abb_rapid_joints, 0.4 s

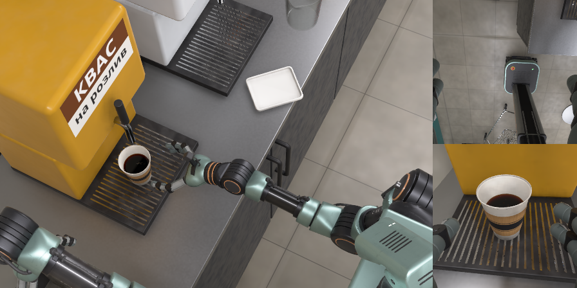R joints 15 -1 82 12 -29 76, 714 -201 157, 92 12 -38, 13 -99 0, 97, tips 0 -57 146, 12 57 147, -12 56 146. L joints 112 0 3 0 -115 90, 657 238 569, 0 0 -100, 0 -100 0, 126, tips 0 75 145, 12 -74 147, -12 -74 147. Torso joints 877. Camera 103 391 1915, 26 -36 -89, -88 -47 -7
T_ROB_R: MoveAbsJ [14.6,-1.3,81.5,12.3,-29.2,75.5], vmax, fine, tool0;
T_ROB_R: g_MoveTo 96.7;
T_ROB_R: Set_thumb [0.0,-57.0,145.8];
T_ROB_R: Set_index [11.5,57.3,146.9];
T_ROB_R: Set_middle [-11.5,56.4,146.4];
T_ROB_L: MoveAbsJ [112.4,0.0,3.1,-0.1,-115.3,90.0], vmax, fine, tool0;
T_ROB_L: g_MoveTo 126.1;
T_ROB_L: Set_thumb [0.0,75.2,145.4];
T_ROB_L: Set_index [11.5,-74.1,146.5];
T_ROB_L: Set_middle [-11.5,-74.1,146.5];
Set_torso [877.3];

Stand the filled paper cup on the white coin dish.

T_ROB_R: MoveAbsJ [26.5,-1.8,57.0,19.1,-16.9,67.9], vmax, fine, tool0;
T_ROB_R: g_MoveTo 93.4;
T_ROB_R: Set_thumb [0.0,-55.1,146.8];
T_ROB_R: Set_index [11.5,53.3,146.9];
T_ROB_R: Set_middle [-11.5,51.9,147.0];
T_ROB_L: MoveAbsJ [112.8,0.0,2.4,0.0,-115.0,90.0], vmax, fine, tool0;
